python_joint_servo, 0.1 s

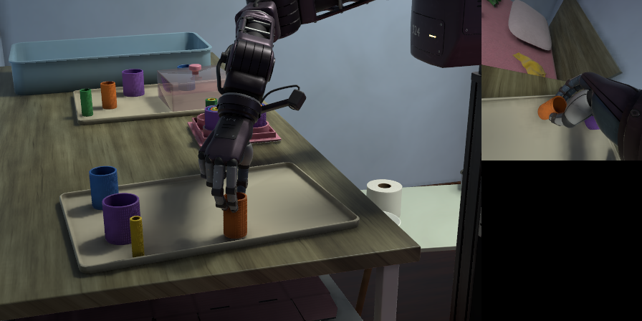R joints 78 -6 -94 65 65 -48 26, 525 218 63, 0 0 -100, 60 80 0, 29, tips 13 17 104, 20 58 105, 5 58 105, -8 34 53, -18 33 48. Torso joints 632. Base. Camera 745 1162 475, -22 -91 -34, -97 24 -2
arm.servo_j([1.366, -0.096, -1.639, 1.140, 1.138, -0.839, 0.449])
arm.gripper.move(0.029)
arm.move_thumb(0.013, 0.017, 0.104)
arm.move_index(0.020, 0.058, 0.105)
arm.move_middle(0.005, 0.058, 0.105)
arm.move_ring(-0.008, 0.034, 0.053)
arm.move_little(-0.018, 0.033, 0.048)
torso.move(0.632)
base.move(0.000, 0.000, 0.000)

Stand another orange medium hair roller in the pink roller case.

arm.servo_j([1.406, -0.003, -1.622, 1.296, 1.106, -0.898, 0.549])
arm.gripper.move(0.014)
arm.move_thumb(0.014, 0.030, 0.102)
arm.move_index(0.019, 0.052, 0.104)
arm.move_middle(0.005, 0.052, 0.103)
arm.move_ring(-0.008, 0.034, 0.051)
arm.move_little(-0.017, 0.034, 0.046)
